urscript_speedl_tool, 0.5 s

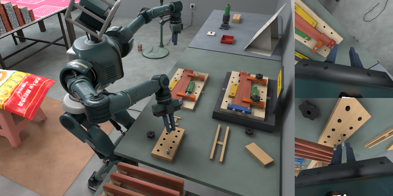R 77 732 750, 20 88 -43, 91 -1 42, 14. L 147 614 1387, 0 100 0, -11 0 99, 34. Base. Camera 1605, -2 60 80, 100 3 0

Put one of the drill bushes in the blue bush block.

speedl(in_tool([0.201, 0.111, -0.048, 0.08, 1.40, 0.95]), a=5) # right
rq_move(255) # right
speedl(in_tool([0.000, 0.000, 0.000, 0.00, 0.00, 0.00]), a=5) # left
rq_move(175) # left
set_base([0.000, 0.000, 0.000])
